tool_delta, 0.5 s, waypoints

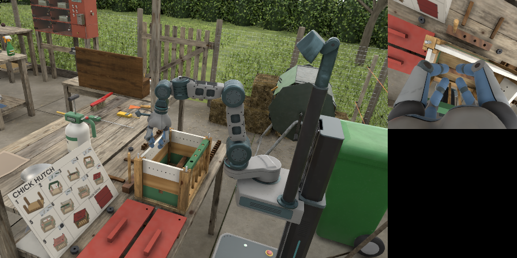R -120 673 1158, -10 100 0, 68 7 73, 30, tips 0 -24 157, 24 0 157, 0 25 158, -24 0 157. Base. Camera 950, 4 45 89, 100 -8 0

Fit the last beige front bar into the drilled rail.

R580432514502501502501t500500500i500500500m500500500r500500500 B500500500
